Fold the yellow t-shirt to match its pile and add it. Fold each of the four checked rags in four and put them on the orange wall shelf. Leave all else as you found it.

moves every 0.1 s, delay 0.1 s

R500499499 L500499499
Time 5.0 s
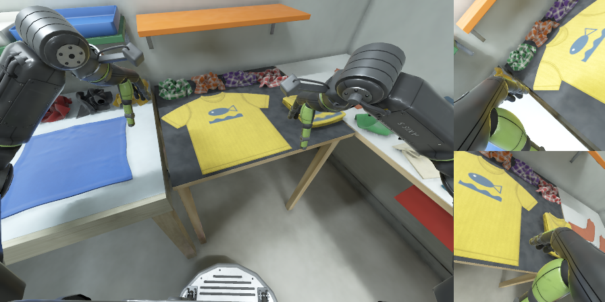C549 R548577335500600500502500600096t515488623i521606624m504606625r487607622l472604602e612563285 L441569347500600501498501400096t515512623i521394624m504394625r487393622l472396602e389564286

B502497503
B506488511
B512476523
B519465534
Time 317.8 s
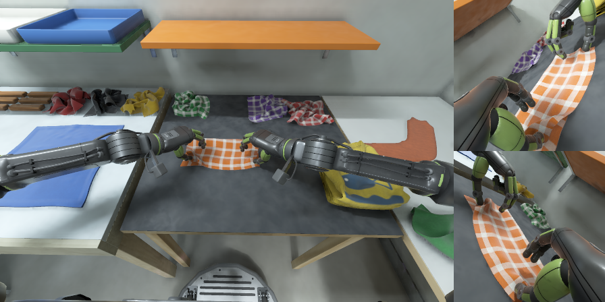C549 R520609338472591529437459566040t515519624i524574626m506575625r490540566l479539560e619566277 L475608342529591528434541437040t515481624i523426625m506426625r490460566l479461560e380561275

R503499497 L494499493
R502499497 L494499494
R502499497 L494499494
R502499497 L494499493
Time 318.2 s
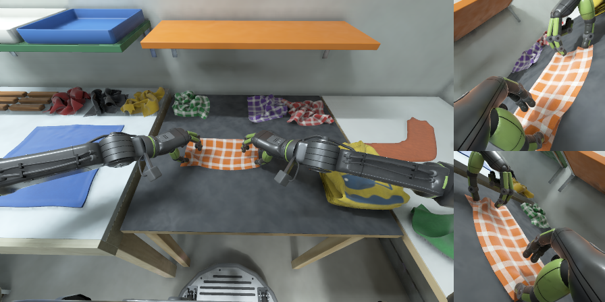C549 R521609338472591529437459566040t515519624i524574626m506575625r490540566l479539560e620566276 L472608339529591528434541437040t515481624i523426625m506426625r490460566l479461560e378560272

R502499496 L494500494
R502499497 L495500495
R502499498 L496499496
hold
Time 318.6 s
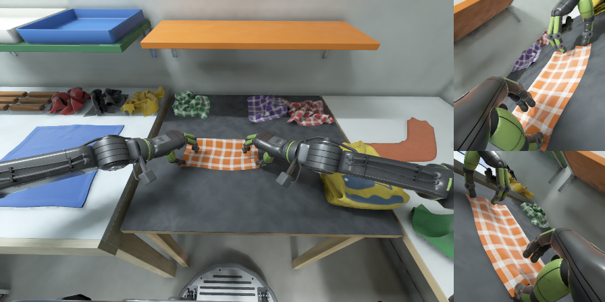C549 R522609337472591529437459566040t515519624i524574626m506575625r490540566l479539560e620566275 L470608338529591528434541437040t515481624i523426625m506426625r490460566l479461560e377559269

hold
hold
R500495499t500496500i500504499m500504500 L500495499t500503500i500497500m500498500
R500490499 L499491499e499492500
R500486499i500503500m500503500 L499488499
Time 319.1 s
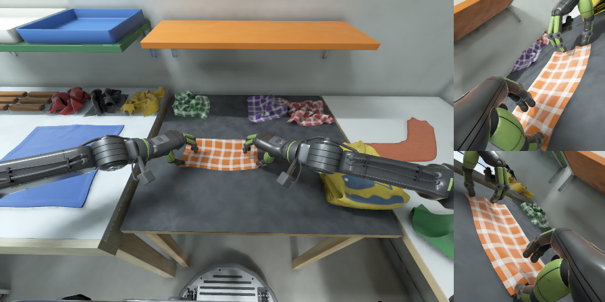C549 R522608337472591529437459566044t515517624i524576625m506577625r490540566l479539560e620565275 L470607338529591528434541437042t515482624i523424625m506425625r490460566l479461560e376558269

R500486499500499499500 L498486499
R497490500499494497500 L497487500499498501500
R493496502497488495500 L495489501499496502500
R488498504496485494500 L494491502498496502500
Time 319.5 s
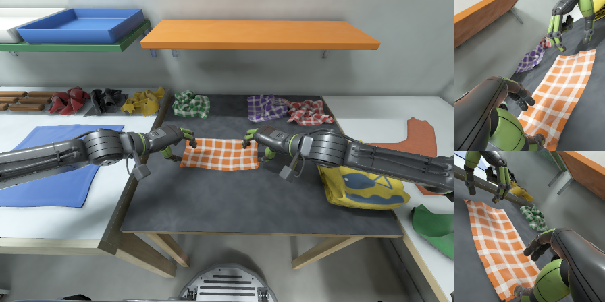C549 R521603337473593526432462563048t515515624i524578626m506578625r490540566l479539560e619558278 L468602338528592528435539435045t515484624i523423625m507424625r490460566l479461560e376555269

R484497505496485494500 L492491503498496501500
R480497507497485494500 L490492504498496501500
R477498507497485493500e473477527 L490492504498496502500e499497498
R476498507496485493500 L490493505498496502500e499495499
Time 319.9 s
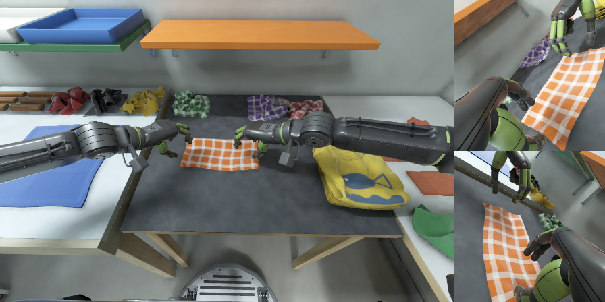C549 R513603340479597514415474545048t515515624i524578626m506578625r490540566l479539560e610548288 L464598340524594526439535429045t515484624i523423625m507424625r490460566l479461560e375553268

R476498508496485493500 L490493506499496502500e499494499
R477498507496485494500 L490493505499495502500
R478499506496485494500 L490492504498495502500
R481500505497486494500 L491491504498495502500
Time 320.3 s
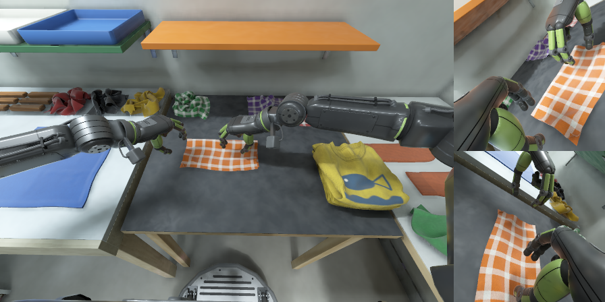C549 R504604343486599505405485529048t515515624i524578626m506578625r490540566l479539560e598549298 L460597342520595526442533425045t515484624i523423625m507424625r490460566l479461560e375552267

R484502504498487494500 L492491503498495502500
R486507503499489494500 L493491502497495502500
R488512503500490495500 L493490502497495502500
R491512502500492496500 L495491502498496501500
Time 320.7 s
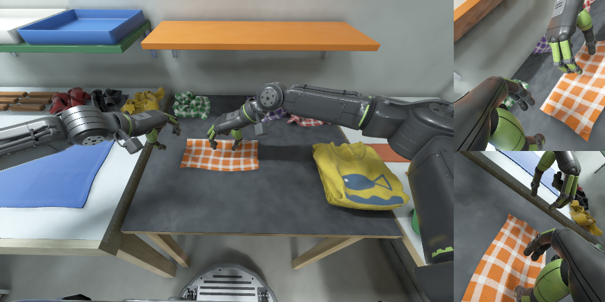C549 R497607345495600501401495509048t515515624i524578626m506578625r490540566l479539560e586551304 L455593344515596523448527419045t515484624i523423625m507424625r490460566l479461560e375550267

R494509501500494497500 L497493501499497501500
R498504500
R500501500
L501499499
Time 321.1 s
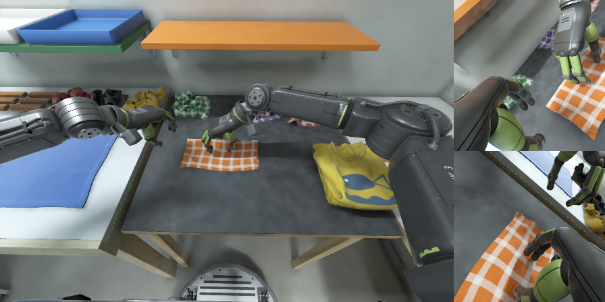C549 R495610345498600500400498504048t515515624i524578626m506578625r490540566l479539560e583553305 L454592344514597522450526418045t515484624i523423625m507424625r490460566l479461560e375549267

R501499499
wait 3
R502499500
hold
hold
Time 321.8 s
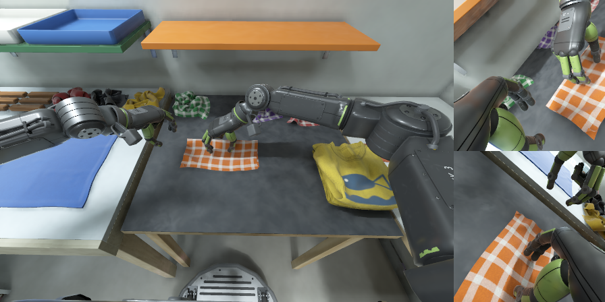C549 R495610346498600500400498504048t515515624i524578626m506578625r490540566l479539560e583553305 L454592344514597522450526418045t515484624i523423625m507424625r490460566l479461560e375549267

hold
R501501499
R501503499
R501505499
R501505499
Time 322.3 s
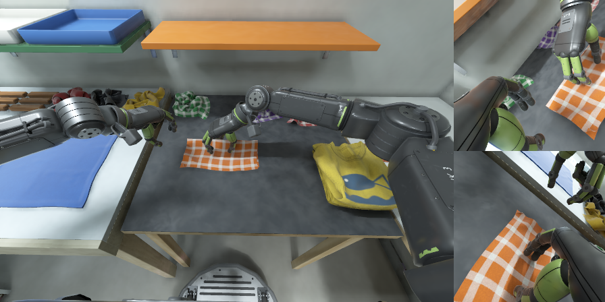C549 R495612346498600500400498504048t515515624i524578626m506578625r490540566l479539560e583554305 L454592344514597522450526418045t515484624i523423625m507424625r490460566l479461560e375549267

hold
hold
hold
Rt500506500i500494500m500495500
hold
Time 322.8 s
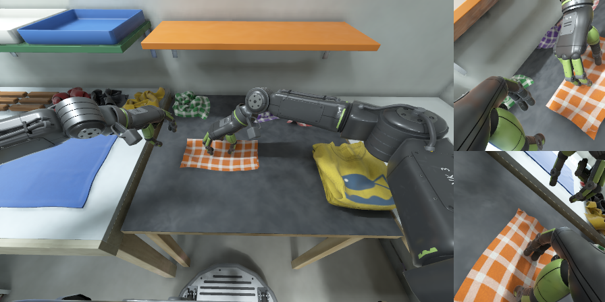C549 R495612346498600500400498504043t515518624i524575626m506576625r490540566l479539560e583555305 L454592344514597522450526418045t515484624i523423625m507424625r490460566l479461560e375549267

Ri500494500m500495500
Rt500504500i500494500m500495500
Rt500504500i500494500m500495500
Ri500494500m500495500
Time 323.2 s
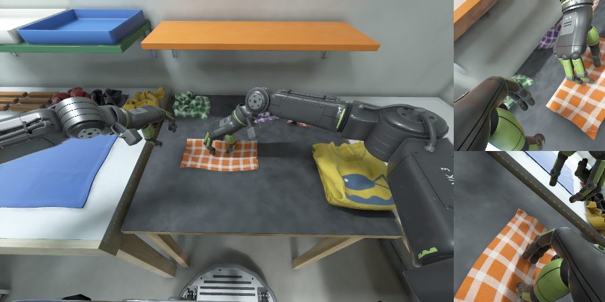C549 R495612346498600500400498504032t515523624i524568626m506570625r490540566l479539560e583555305 L454592344514597522450526418045t515484624i523423625m507424625r490460566l479461560e375549267

Rt500504500i500494500m500495500
Rt500504500i500494500m500495500
Rt500504500i500494500m500495500
Rt500505500i500494500m500495500
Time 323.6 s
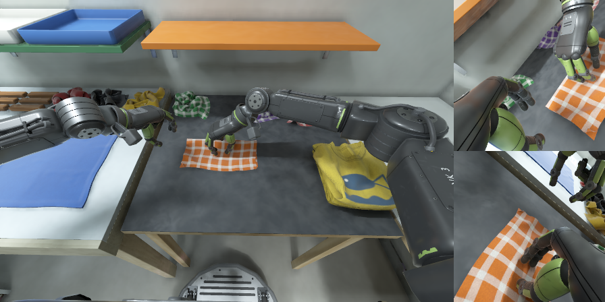C549 R495612346498600500400498504020t515527624i524560626m506563625r490540566l479539560e583555305 L454592344514597522450526418045t515484624i523423625m507424625r490460566l479461560e375549267

Rt500505500i500494500m500495500
Rt500505500i500494500m500495500
Rt500505500i500493500m500495500
Rt500505500i500493499m500495500
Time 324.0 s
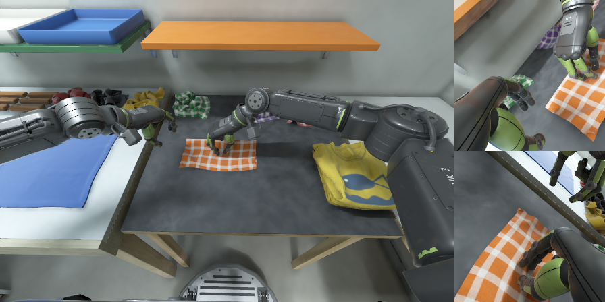C549 R495612346498600500400498504007t515533625i524553626m506557625r490540566l479539560e583555305 L454592344514597522450526418045t515484624i523423625m507424625r490460566l479461560e375549267

Rt500505500i499492498m500495500
Rt500505500m500495500
Rt500505500m500495500
Rt500506500i500499500m500495500
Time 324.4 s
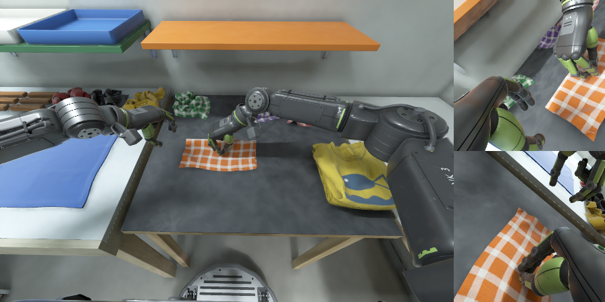C549 R495612346498600500400498504000t515538625i524547625m506552626r490540566l479539560e583555305 L454592344514597522450526418045t515484624i523423625m507424625r490460566l479461560e375549267

Rt500506500m500495500
Rt500508500
Rt500508499
Rt501511496i499496498m499495497l500500499
